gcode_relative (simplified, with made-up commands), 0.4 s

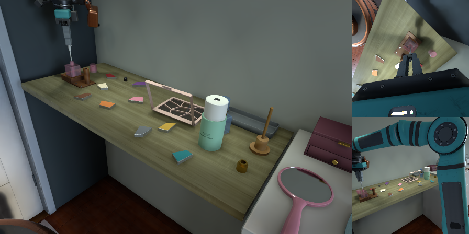R 582 388 160, 0 0 -100, 53 85 0, 11. Camera 176 -579 409, 64 58 -50, 70 -71 7

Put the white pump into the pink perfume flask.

G91 G1 X0.5 Y-0.3 Z-35.1 A0.0 B0.0 C0.0 S0.0
